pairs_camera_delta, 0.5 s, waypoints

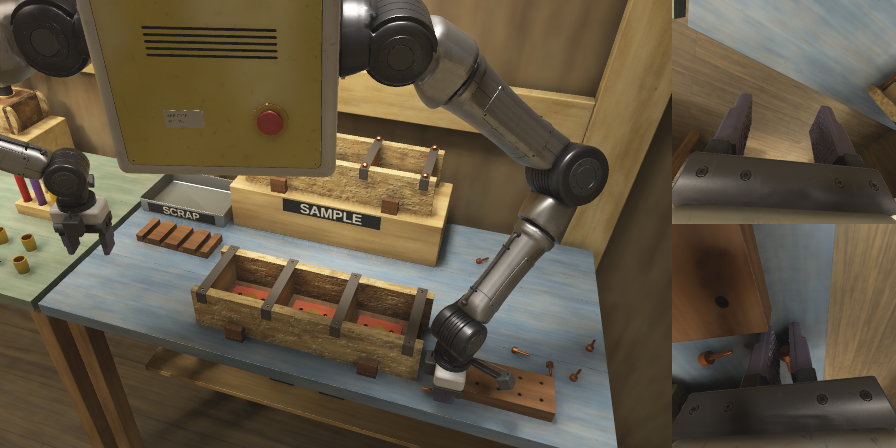R 211 326 1028, -2 80 60, -26 57 -78, 14. L -503 43 1086, -3 80 60, 100 2 2, 61. Base. Camera 888, 2 -80 -60

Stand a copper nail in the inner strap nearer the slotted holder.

R: position x=+14 y=-65 z=+7 rotation rx=-0.1 ry=+6.9 rz=+5.3 grip=-14 | L: position x=+0 y=+0 z=+0
